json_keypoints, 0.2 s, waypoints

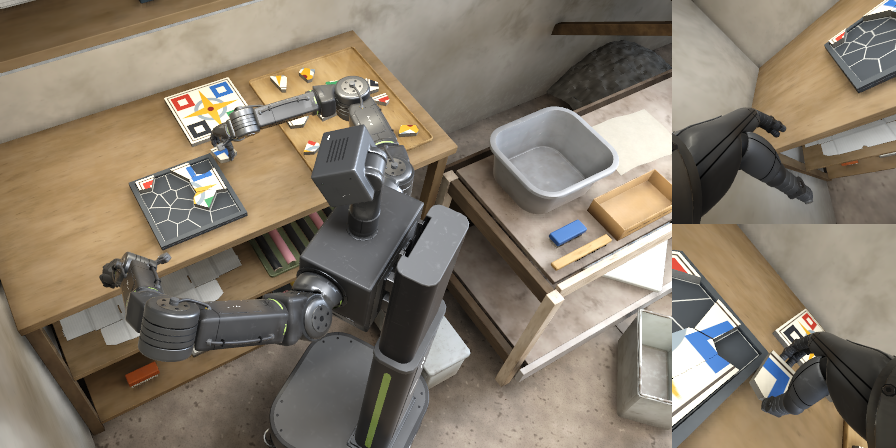R 595 -239 64, -1 0 -100, 94 -33 -1, 51, tips 13 7 105, 20 70 105, 6 70 105, -8 36 47, -18 35 43. L 519 269 110, 0 -1 -100, -98 18 0, 79, tips 13 7 104, 20 -85 106, 5 -85 105, -8 -34 55, -18 -33 50. Base. Camera -242 790 1492, 25 -54 -80, -87 -48 6
{"right": {"points": [596.5, -239.3, 183.5, 562.1, -227.5, 63.8, 628.8, -250.9, 63.2], "thumb": [12.9, 6.7, 104.7], "index": [20.3, 70.5, 105.3], "middle": [5.7, 69.5, 105.4], "ring": [-8.1, 35.5, 46.7], "little": [-18.4, 34.8, 42.5]}, "left": {"points": [519.2, 269.8, 230.2, 470.4, 277.8, 110.2, 567.9, 260.3, 110.2], "thumb": [13.0, 6.9, 104.4], "index": [19.7, -84.7, 105.6], "middle": [5.5, -84.9, 105.4], "ring": [-8.2, -33.9, 55.5], "little": [-17.6, -33.3, 50.0]}, "base": [0.0, 0.0, 0.000]}

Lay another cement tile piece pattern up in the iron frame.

{"right": {"points": [627.7, -196.6, 177.3, 602.5, -184.9, 57.2, 653.6, -207.9, 57.3], "thumb": [13.6, 22.2, 103.4], "index": [18.9, 62.1, 105.4], "middle": [5.5, 62.2, 104.3], "ring": [-8.2, 35.2, 47.0], "little": [-18.2, 34.8, 42.4]}, "left": {"points": [519.1, 270.5, 230.1, 470.3, 278.4, 110.1, 567.7, 260.8, 110.1], "thumb": [12.9, 7.4, 104.3], "index": [19.6, -83.8, 105.6], "middle": [5.5, -84.7, 105.4], "ring": [-8.2, -33.9, 55.8], "little": [-18.2, -33.4, 49.3]}}
